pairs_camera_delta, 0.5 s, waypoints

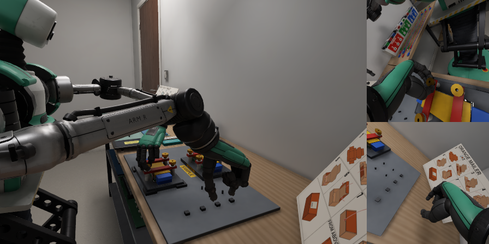R 85 150 472, 1 97 24, 91 -11 40, 17, tips 15 24 124, 15 69 126, 6 44 74, -10 40 66, -21 39 60. L -122 148 753, -1 98 22, 40 -19 90, 15, tips 18 -30 123, 25 -62 126, 5 -58 124, -10 -43 56, -22 -42 51. Base. Camera 400, 1 -97 -23

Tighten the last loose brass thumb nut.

R: position x=+0 y=+0 z=+0 grip=+38 thumb thumb_x=+0 thumb_y=-28 thumb_z=+0 index index_x=+0 index_y=+27 index_z=+0 middle middle_x=+0 middle_y=+0 middle_z=+0 ring ring_x=+0 ring_y=+0 ring_z=+0 little little_x=+1 little_y=+0 little_z=-1 | L: position x=-1 y=+0 z=+1 rotation rx=+0.2 ry=-0.6 rz=-0.2 grip=+6 thumb thumb_x=+0 thumb_y=+4 thumb_z=+0 index index_x=+0 index_y=-3 index_z=+0 middle middle_x=-1 middle_y=-3 middle_z=+0 ring ring_x=+0 ring_y=+0 ring_z=+0 little little_x=+0 little_y=+0 little_z=+0 | base forward=+0 left=+0 turn_left=+0.0
